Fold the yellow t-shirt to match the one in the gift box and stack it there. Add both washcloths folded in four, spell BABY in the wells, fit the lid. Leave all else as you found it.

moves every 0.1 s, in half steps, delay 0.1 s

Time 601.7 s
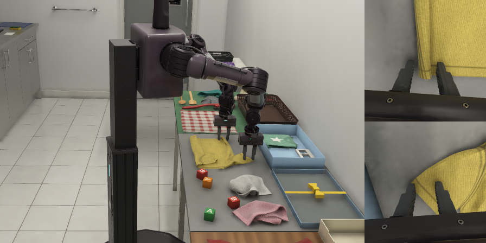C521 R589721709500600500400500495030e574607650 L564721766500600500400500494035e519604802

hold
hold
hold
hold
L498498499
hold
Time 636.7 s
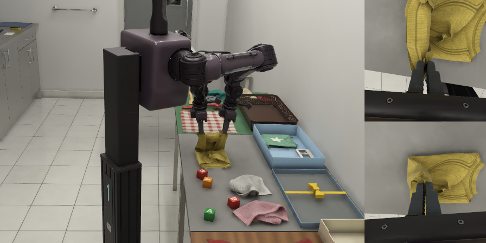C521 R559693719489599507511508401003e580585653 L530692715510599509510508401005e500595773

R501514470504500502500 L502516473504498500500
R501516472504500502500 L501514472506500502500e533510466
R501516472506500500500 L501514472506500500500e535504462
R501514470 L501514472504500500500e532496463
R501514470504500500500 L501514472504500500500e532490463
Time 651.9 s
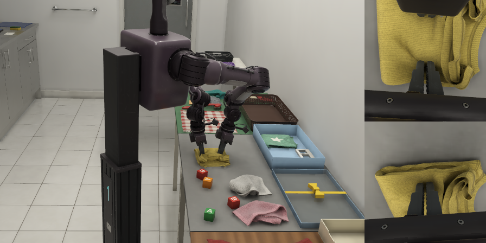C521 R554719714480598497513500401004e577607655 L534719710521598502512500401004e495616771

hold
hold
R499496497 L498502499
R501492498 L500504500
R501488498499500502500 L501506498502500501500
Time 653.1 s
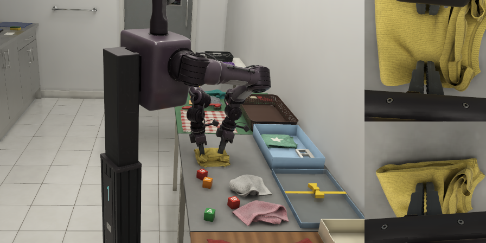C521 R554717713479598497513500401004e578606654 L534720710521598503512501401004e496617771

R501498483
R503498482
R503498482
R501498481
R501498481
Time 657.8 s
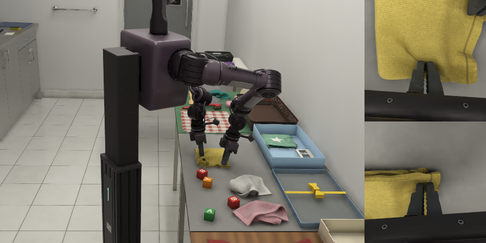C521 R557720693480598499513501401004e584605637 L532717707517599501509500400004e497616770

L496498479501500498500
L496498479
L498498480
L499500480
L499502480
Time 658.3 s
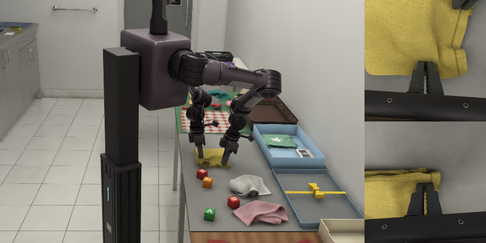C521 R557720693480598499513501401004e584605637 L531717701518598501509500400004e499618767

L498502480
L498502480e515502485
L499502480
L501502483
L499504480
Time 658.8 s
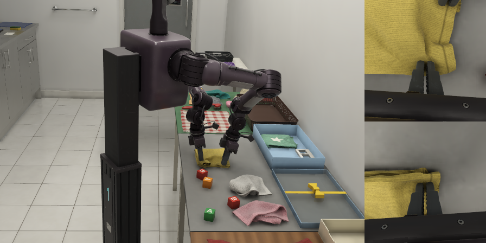C521 R557720693480598499513501401004e584605637 L531717696518598501509500400004e503620763

L499506480
L499506482
L498506488
L500508494
L500508496
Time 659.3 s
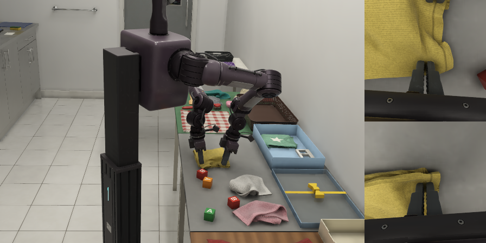C521 R557720693480598499513501401004e584605637 L531719692518598501509500400004e505623759

L497506497
hold
hold
hold
R497496497497500501500 L498492499499500502500
R497486497 L498482499
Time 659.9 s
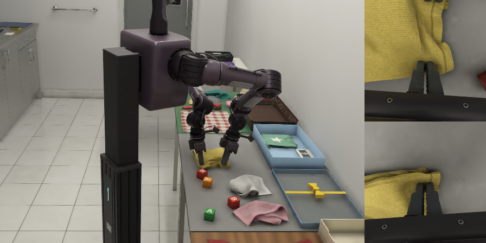C521 R557720693480598499513501401004e584605637 L532720691518598501509500400004e505623758

R498478499 L498476499501500503500
R497472503498500499506 L498474499500500504506
R498470514500502496500 L498470510500502504500
R502468527501504492510 L496468526500502504510
R503468534499504491500 L495468533500502504500e490472529
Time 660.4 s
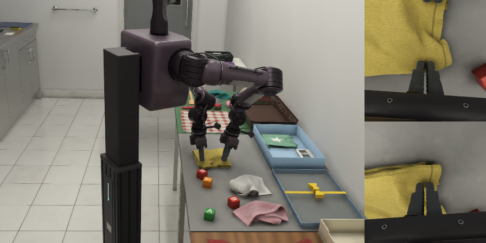C521 R557714694480598497512500401004e585602638 L532714692515599501509500400006e505621759

R502470538499504491516 L498470536498502504506e488468530
R501478546501504492500 L496480546498502504500
R498488551500504494506 L495490554500502504506
R496492557500502494500 L495494559500502504500
R498494558500502494506 L494494558500500504506
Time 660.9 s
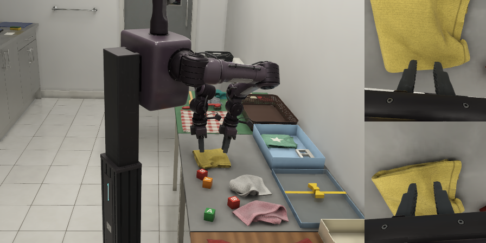C521 R558708705488599498508499400026e583600646 L531708704511599501507500400026e500614768

R499494556500502494500e474496552 L494494558500500504500
R498494558500502494506 L495494559500502504506
R498492558500502494500 L495494559500502504500
R498494551502502496500 L495494554500500504500
R498496532502502496500 L498496532
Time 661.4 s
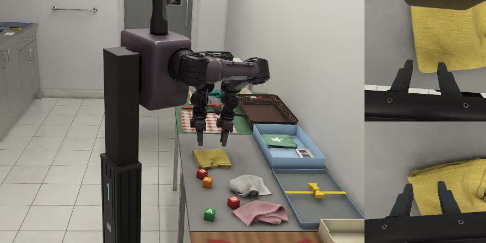C521 R558707722493600498506499400038e576600660 L530706720506600500505500400038e490609778

R499498508 L499498508
hold
hold
hold
hold
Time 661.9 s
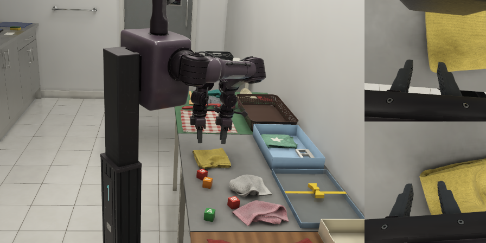C521 R558706726495600499505499400038e573600663 L530706724505600500506500400038e487608779

R493506495496492498500 L496508490494494500500
R488516493490486498500 L491518479489488500500
R486520492488484497500 L488520476489484500500e490514503
R488516493491484496500 L489518478489484500500e493508501
R492508493494490498500 L493510484e509486499
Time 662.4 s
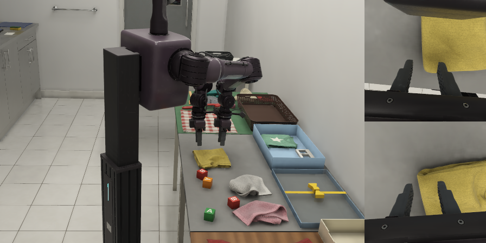C521 R556709725496600493514493401038e570601668 L528709721505600495513494401038e485610780

L499502493498498499500e525462497
Le535448495
Le536446491
Le539446484
Le537448483
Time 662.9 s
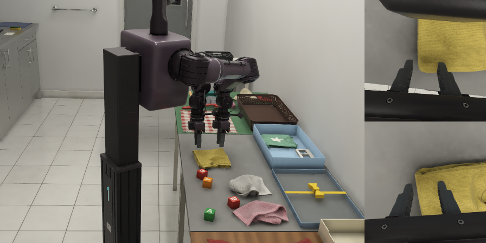C521 R555710725498599490518491402038e568602670 L528710720506599492517491402038e491601779

R499500497500500500503 L497500497498500499503e536450480
R495506496496494498500 L496506490496494500500e515484491
R490514494493488497500 L492514482491488501500e493514506
R490518494493490497500 L491520485493490501500
R495518496 L495520496
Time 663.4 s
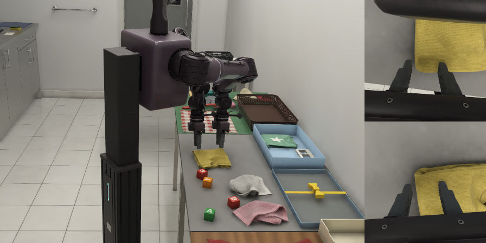C521 R554712724499599487522488403041e565603672 L527712718506599488522487403041e497593776

R502516496501500498500 L502516496
R500518496 L502518496499500502500
R500518496501500498500 L500518496
R499516497 L498516499
R498510499 L496510498
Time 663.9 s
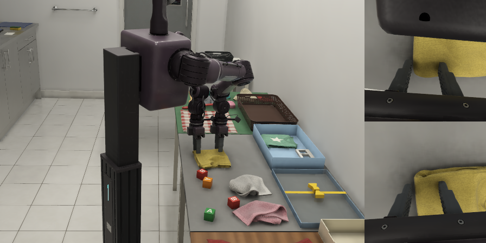C521 R554718724501599486524486404041e562607674 L527718717505599487523486404041e497598775

hold
L501500498
hold
hold
hold
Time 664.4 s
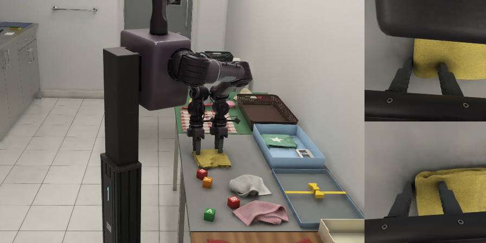C521 R554719724501599486524486404041e562607674 L527719717505599487523486404041e497599775

R500500496
R500502496 L499500497
R500504496 L499502497
R500506496
R499506497 L499502497
R499506497
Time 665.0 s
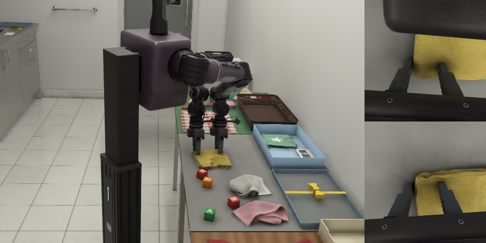C521 R554720724501599486524486404041e562608674 L527719717505599487523486404041e497599775

R500506496 L499502497
R500506496 L502504496
L502504496
L499502497
L499502497
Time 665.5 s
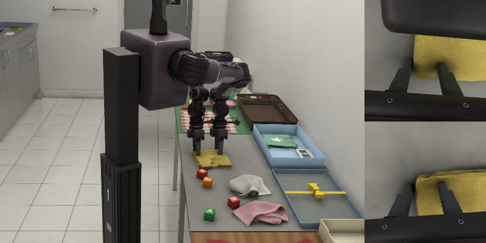C521 R554721724501599486524486404041e561608674 L527720717505599487523486404041e498600774

R500506496 L499502497
L499502497
L499502497
R500504496502500501495 L499502497499500502495
L501502498
R500506496 L501502498
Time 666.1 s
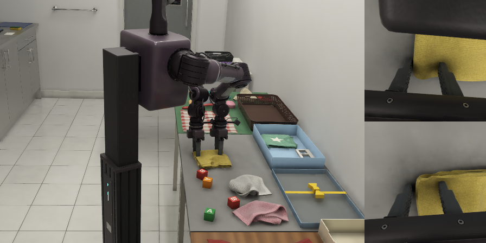C521 R554721724501599486524486404041e562608674 L527721717505599486523485404041e498600774

L499502497
L499504497
R499504497
R499504497500500500496 L500504500502500501496
R499506497
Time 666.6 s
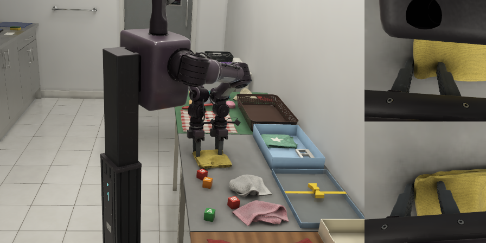C521 R554721724501599486524486404036e561608674 L527721717505599486523485404036e498601774

R498506499
hold
R498506499502500501496 L497504501503500499496
hold
R498506499504500502497
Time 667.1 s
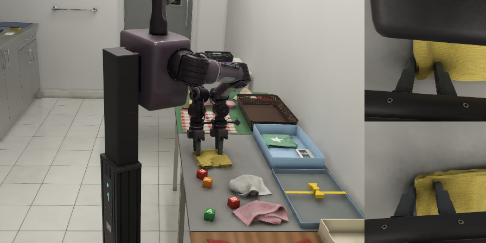C521 R554721723502599485523485404029e561609675 L527721717505599486523485404029e498601774

hold
R498506499502500501497 L499504502502500501495
hold
hold
R497504501
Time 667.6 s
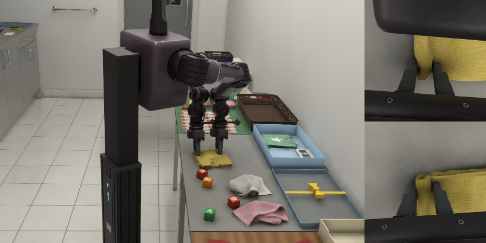C521 R554721723501599485524485404025e561609674 L527721717505599486523485404024e498601774

R497506501502500501496 L497506501502500501496
R498506499
L497504501
hold
R498506499502500501495 L499504502502500501495
R498504499 L497506501
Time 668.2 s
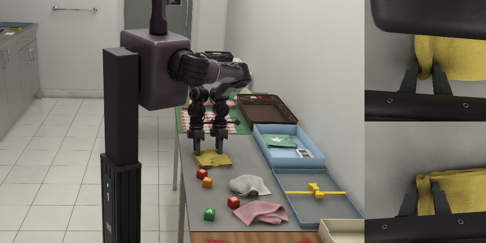C521 R554721724501599485524485404021e561608674 L527721717505599486523485404021e498601774

L497506501
hold
R498506499502500501495 L497506501501500503495
hold
R499506497502500501495 L499506502500500500495
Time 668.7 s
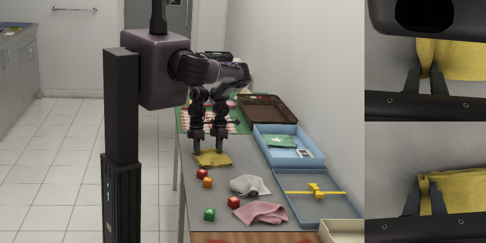C521 R554721724501599486524486404014e561608674 L527721717505599486523486404014e498601774

hold
R497508497500500500497 L497506501502500501497
R497506497
R497506497500500500495
L497504501
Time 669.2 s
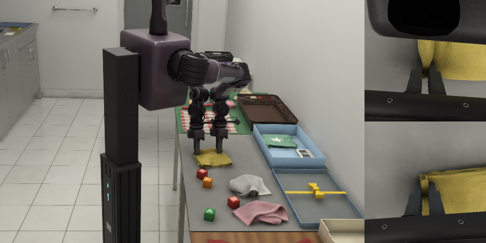C521 R554720724502599486524486404007e561608674 L527721717505599486523485404008e497600774

hold
L499506502
R497504497
hold
R499506497 L497506501
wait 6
L497508501
hold
L497506501
hold
hold
hold
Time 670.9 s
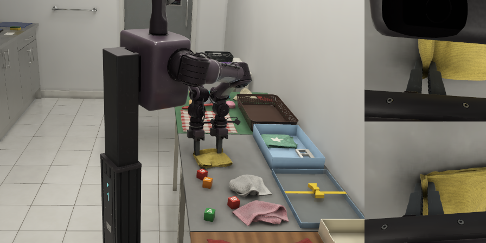C521 R554720724502599486524486404007e561608674 L527721717505599486523485404008e497601775

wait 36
R497496497503500503500 L498496499504500500500
R498488495505500504500 L498486499507500499500e497502503
R500482494505500504500 L502482496507500499500e497502503
R500478494505500504500 L502478496507500499500e497502501
R500478494505500504500 L500476496507500499500e497502501
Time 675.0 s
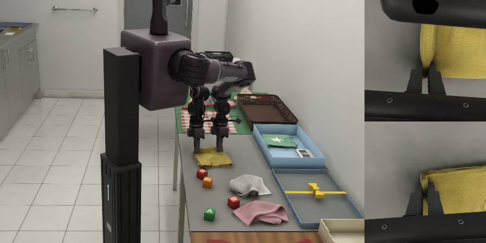C521 R554717723499599488524489404007e565606672 L527718717506599490523489403008e497601775

R499476493505500504500 L499476493507498499500e499500502
R500470489507500505500 L502470490507500499500
R503462486507502505500 L503462488507500499500
R504458484507502505500 L503458486509500499500
R502456484507500505500 L502458484509502499500
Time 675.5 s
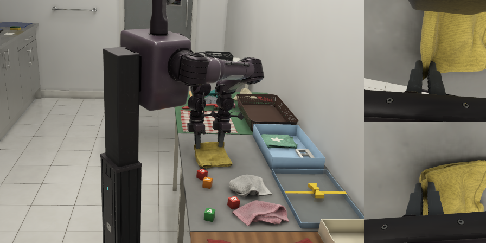C521 R555708721494600495523496403007e574600663 L527708715507600497523496403008e499598774

R502458484507500505500 L502458484509502499500
R502458484505502504500 L501458487509500499500
R502460486503504503500 L502460490505502498500
R505460489501504503500 L503462493501504498500e504470500
R505462489499504502500 L502462494500506500500
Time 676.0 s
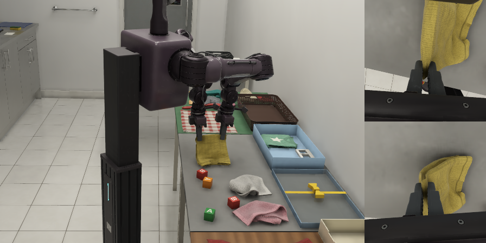C521 R556697717491600499521501402007e579593655 L529697712509600502521500402008e502592771

R504460491499506502500 L502460494500506500500
R505462489500506500500 L502460494501506498500
R505462489500506500500 L504462495501506498500
R503460488499506502500 L503462493500506500500
R503460488499504502500 L502460494502506501500
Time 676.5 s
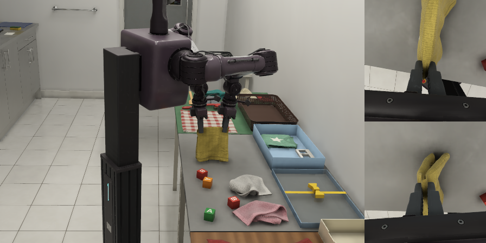C521 R557687715490600499516501401007e581589651 L530687711510600502516500401008e502586771

R505460489500504500500 L502460494
R505464489500508500500 L504462495501506498500
R507470488502514501500 L508470501501514498500
R507476488504520500500 L512478507504522500500
R510480487504524500500e510490471 L513482510504524500500e494476498
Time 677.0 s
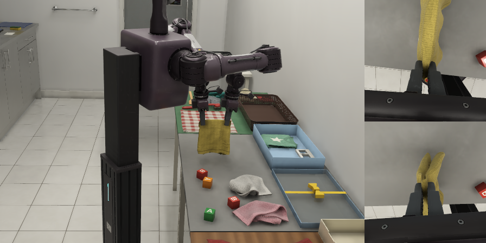C521 R559678712490599501508502400007e583584645 L532678711511599502507501400008e501580772

R511480485504526500500 L514480508504524500500
R511480485504524500500 L513480510505524498500
R508482486504522500500 L512480507505522498500
R504490491503514499500 L507488505503514499500
R499496497500506500500
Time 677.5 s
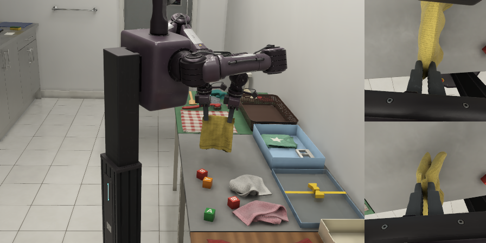C521 R562673709491599507486506401007e586583636 L536673713512599504486506401008e500574771

hold
hold
hold
R499498497
hold
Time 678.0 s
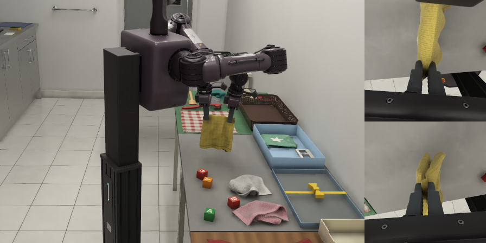C521 R562673709491599507485506401007e586583636 L536673714512599504485506401008e499574771

L497498497
hold
hold
hold
hold
R503492493503510499500 L505492504502510501500
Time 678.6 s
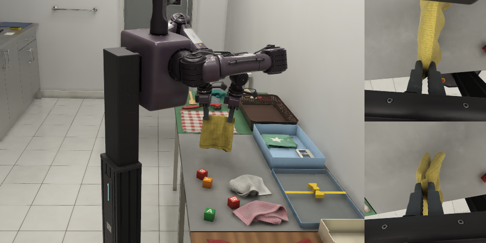C521 R562673709491599507485506401007e586583636 L536673713512599504485506401008e499574771

R507482488504522500500 L511484509504522500500
R511478485504526500500 L514478508505524498500
R511480485504524500500 L514478508505524498500
R510480487504524500500 L513480510504524500500
R512480487505526498500 L515480511504524500500
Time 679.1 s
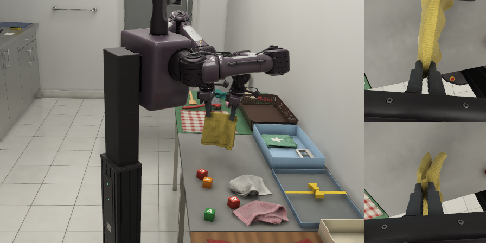C521 R565669706493599513467510406007e587582627 L539669716513599505466509406008e498570771

R511486489503526497500 L518484509505524498500
R508490490503524497500 L522490509506524496500
R508492490504524495500 L524492510506524496500e499486497
R508492490504524495500 L524492510506524496500
R510490491504524495500 L525492508504526495500
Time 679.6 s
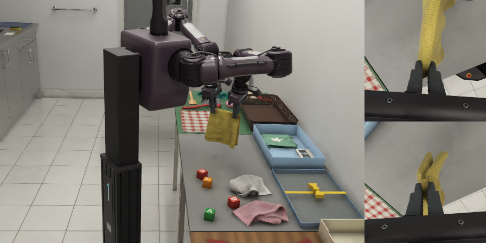C521 R568666704499599517448514416007e588582623 L545666718517598506448514416008e497568771

R507490492506524496500 L525492508504524495500
R509492493506524496500 L524490510504524495500
R508492490503526497500 L524490510504524495500
R508490490503526497500e499490491 L524490510504524495500
R509490493504524495500e500492496 L524492510506524496500
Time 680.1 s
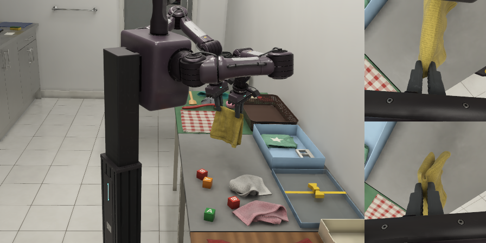C521 R571664701507598521431520431007e588582619 L552664721522597506430520431008e496566771

R509492493504524495500e500496494 L524492510506524496500
R508494490504524495500e498488499 L524492510504524495500
R506494496504526495500e496480509 L524494510502526494500
R503494503503528493500 L527494513503526493500
R500496504503528493500e496476526 L526494515503526493500
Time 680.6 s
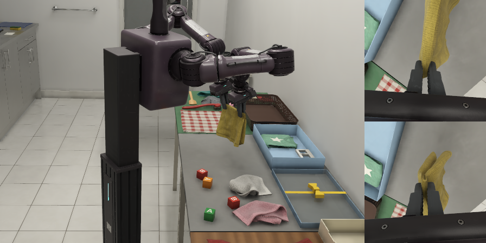C521 R574662700516596522417525450007e587578618 L560662724527596504417525450007e495565771

R500496504502526494500e492466531 L526494515503528493500
R503494503502528494500e490466535 L526496515503528493500
R501494503503528493500e489470537 L525496512503528493500
R501496503503528493500 L525496512503528493500
R501496503502526494500e490480535 L523496512502526494500
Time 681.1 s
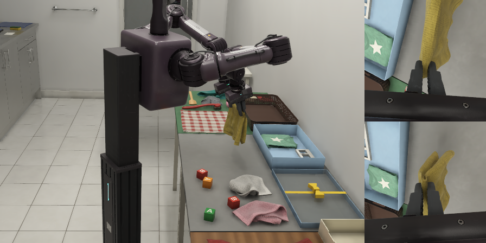C521 R575661701528594519409532473007e585570626 L568661728534594499409532474007e492565773

R500498500502516496500 L514496508502514496500
L504498502
hold
R499498497
hold
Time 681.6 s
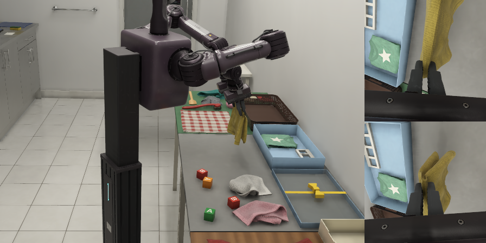C521 R575661702533593516408535485007e584567631 L571661730536593495407535485007e492565774

hold
hold
hold
L498498499
L498498499500502500500
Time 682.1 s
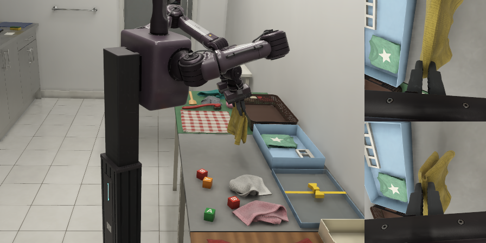C521 R575661702532593516408535485007e584567631 L571661730536593496407535485007e492565774

hold
hold
hold
hold
hold
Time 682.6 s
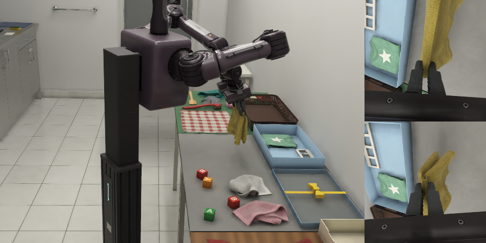C521 R575661702532593516408535485007e584567631 L571661730536593495407535485007e492565774

hold
B506502498
B515505496
B525509494
B532512493
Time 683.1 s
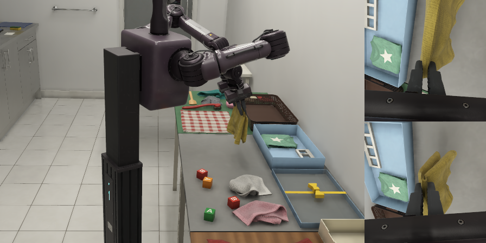C521 R577660702533593517408535485007e585567632 L573660731536593495407535486007e494565776

B538514492
B541515491
B543515490
B542515490
B539514491
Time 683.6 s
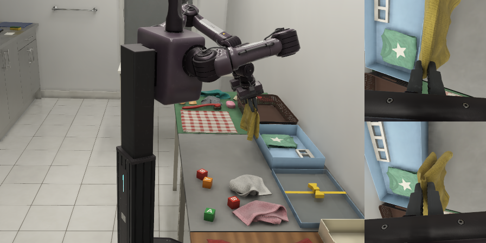C521 R593661718533593515407535488007e598568646 L590661746535593494407534489007e512565793

B535512492
B529510493
B521508495
R496496494 B512505497
hold
